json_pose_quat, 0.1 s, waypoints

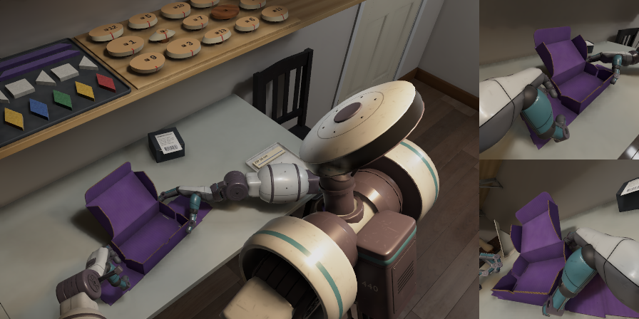R 626 34 837, -6 88 -46, 100 8 1, 119, tips 21 -23 146, 31 136 147, 8 136 152. L 552 292 868, -15 -49 -86, -95 31 -2, 29, tips 24 -24 134, 24 -93 135, 9 -54 93. Base. Camera -151 662 2087, 45 -56 -69, -73 -67 7
{"right": {"position": [0.626, 0.034, 0.837], "rotation": [0.376, -0.578, -0.631, -0.355], "gripper": 0.119, "thumb": [0.021, -0.023, 0.146], "index": [0.031, 0.136, 0.147], "middle": [0.008, 0.136, 0.152]}, "left": {"position": [0.552, 0.292, 0.868], "rotation": [0.212, 0.562, -0.782, 0.163], "gripper": 0.029, "thumb": [0.024, -0.024, 0.134], "index": [0.024, -0.093, 0.135], "middle": [0.009, -0.054, 0.093]}, "base": [0.000, 0.000, 0.000]}

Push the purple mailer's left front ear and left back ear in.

{"right": {"position": [0.626, 0.034, 0.834], "rotation": [0.376, -0.577, -0.633, -0.352], "thumb": [0.020, -0.003, 0.151], "index": [0.030, 0.115, 0.153], "middle": [0.005, 0.119, 0.154]}, "left": {"position": [0.556, 0.269, 0.815], "rotation": [0.184, 0.563, -0.790, 0.155], "gripper": 0.030, "thumb": [0.024, -0.023, 0.134], "index": [0.025, -0.093, 0.135]}, "base": [0.000, 0.001, 0.000]}
